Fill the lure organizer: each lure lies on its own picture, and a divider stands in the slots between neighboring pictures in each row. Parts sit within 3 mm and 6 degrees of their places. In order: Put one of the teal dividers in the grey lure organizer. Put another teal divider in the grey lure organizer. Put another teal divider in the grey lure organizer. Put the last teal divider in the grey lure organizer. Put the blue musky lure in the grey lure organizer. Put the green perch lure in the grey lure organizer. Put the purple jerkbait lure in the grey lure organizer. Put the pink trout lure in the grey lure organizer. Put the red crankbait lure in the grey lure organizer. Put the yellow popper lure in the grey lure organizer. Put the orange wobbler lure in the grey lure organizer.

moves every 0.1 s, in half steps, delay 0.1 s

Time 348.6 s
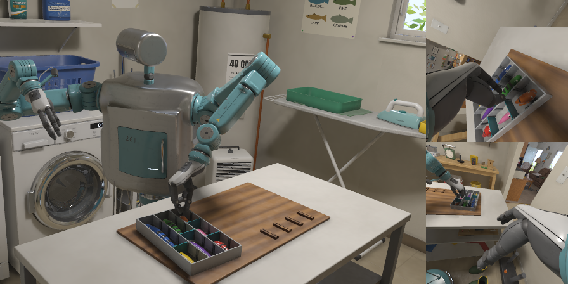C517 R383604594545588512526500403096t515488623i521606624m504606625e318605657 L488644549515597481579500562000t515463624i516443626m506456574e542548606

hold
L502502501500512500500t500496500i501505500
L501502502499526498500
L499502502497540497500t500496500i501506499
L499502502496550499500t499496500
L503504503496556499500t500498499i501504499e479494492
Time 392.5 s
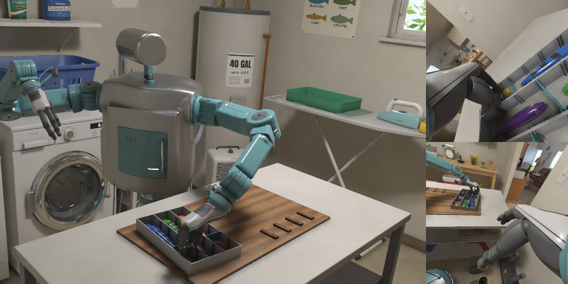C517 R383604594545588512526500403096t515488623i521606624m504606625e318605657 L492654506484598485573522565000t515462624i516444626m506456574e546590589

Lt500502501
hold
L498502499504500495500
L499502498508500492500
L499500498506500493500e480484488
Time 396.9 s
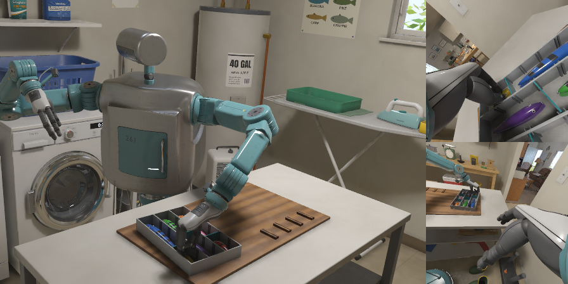C517 R383604595545588512526500403096t515488623i521606624m504606625e318605657 L492654507495600496575507566000t515462625i516443626m506456574e538584585

L502486501t500501500
L502466499501500498500
L500452492498502499500
L499458473491506495500
L503474457486510490500
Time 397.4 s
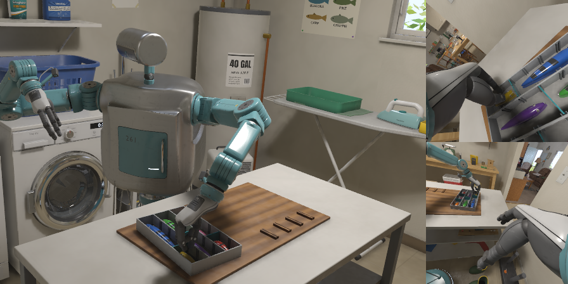C517 R383604595545588512526500403096t515488623i521606624m504606625e318605657 L493647506502600500575498566000t515463625i516444625m506456574e535580584

L504486454486510490500
L504492462488508492500
L503496480
hold
L500500500498500499500
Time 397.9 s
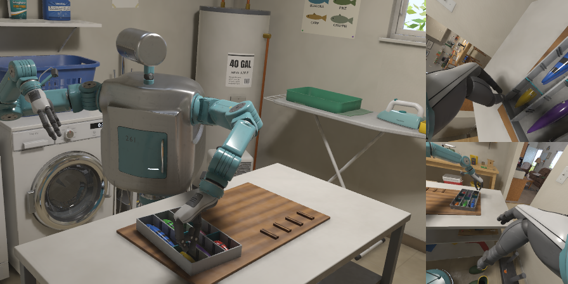C517 R383604594545588512526500403096t515488623i521606624m504606625e318605657 L494644497508599490579500561000t515463625i516444625m506456574e529583582

hold
hold
L517488515508498494500t500504500i499495500
L532478534516498488500
L543468547519498482500
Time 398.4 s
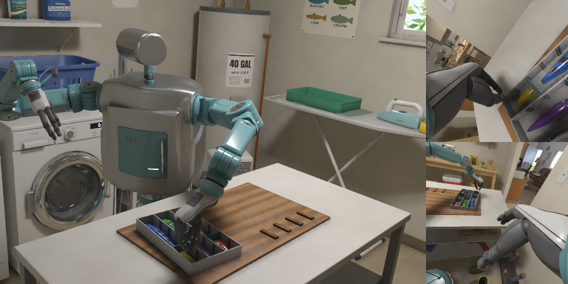C517 R383604594545588512526500403096t515488623i521606624m504606625e318605657 L496642499511599493579495561000t515464625i516442625m506456574e531579583

L546468552522496479500
L540472544519496482500
L529480531514498487500
L514490516508500494500
hold
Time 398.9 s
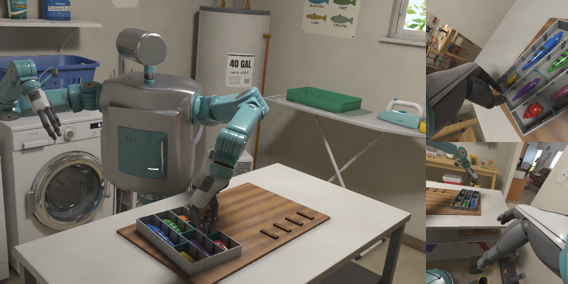C517 R383604594545588512526500403096t515488623i521606624m504606625e318605657 L506635510525596508575475561004t515467625i515439625m506456574e534572586

L500500500
hold
hold
L518500517503498505500t500505500i499496500
L540498536504496507500t500510500i499490500
L565496557506492514500t501515500i500485500
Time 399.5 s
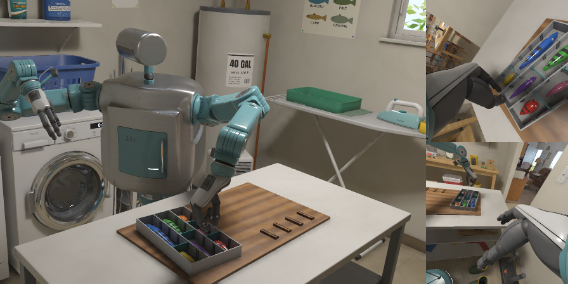C517 R383604594545588512526500403096t515488623i521606624m504606625e318605657 L509635513524597510575475561007t515469625i515437625m506456574e539571589

L579496574509490519500t500518500i500482500
L587498584511488522500t500516500i500485500
L590498587511488522500
L590498587511488522500
L593496586511488522500
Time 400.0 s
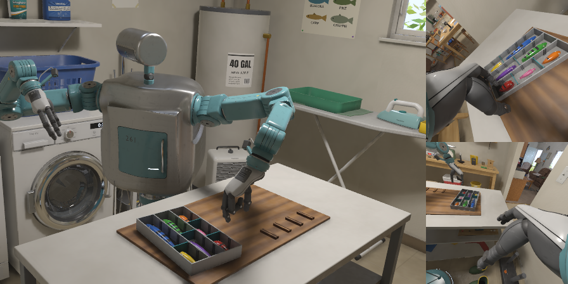C517 R383604594545588512526500403096t515488623i521606624m504606625e318605657 L530634533505598519573484567039t515490625i515417626m506456574e565577610

L592496587509488521500
L592498587509488521500
L590500587511486522500
L590500587511486522500
L590498587509486521500e505596551
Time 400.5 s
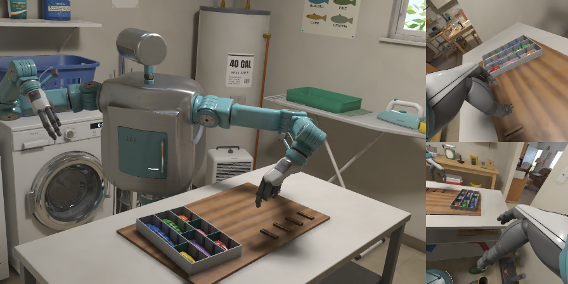C517 R383604594545588512526500403096t515488623i521606624m504606625e318605657 L553633556482595525567493574040t515491625i515416626m506456574e577605631

L591498585509486519500
L581500576508488517500
L566500562506490514500
L549498547506492510500e501508519
L535498532504496507500e503492518
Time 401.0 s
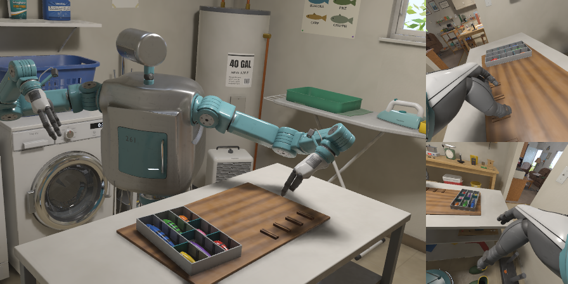C517 R383604594545588512526500403096t515488623i521606624m504606625e318605657 L572633575464590526558500581040t515491625i515416626m506456574e576617639

L520498518503498503500e506486510
hold
hold
hold
hold
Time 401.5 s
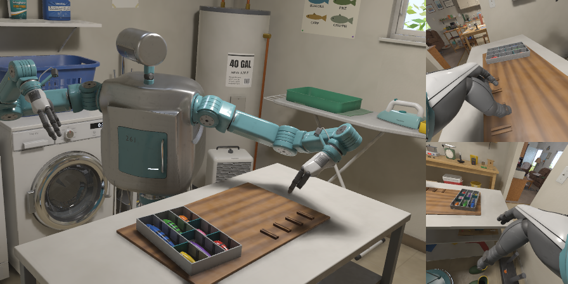C517 R383604594545588512526500403096t515488623i521606624m504606625e318605657 L575633578462588527557500582040t515491625i515416626m506456574e577615641

hold
hold
hold
hold
hold
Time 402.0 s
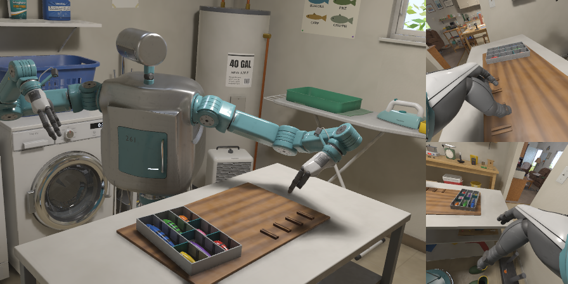C517 R383604594545588512526500403096t515488623i521606624m504606625e318605657 L575633578462588527557499582040t515491625i515416626m506456574e577615641

hold
hold
hold
hold
hold
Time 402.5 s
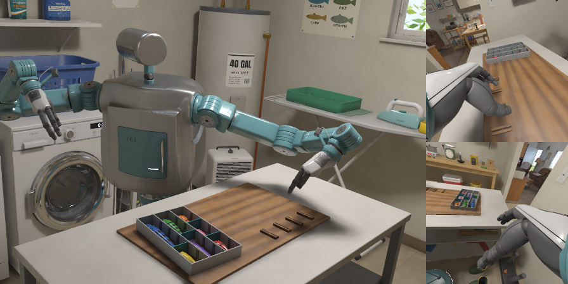C517 R383604594545588512526500403096t515488623i521606624m504606625e318605657 L575633578462588527557499582040t515491625i515416626m506456574e577615641

done
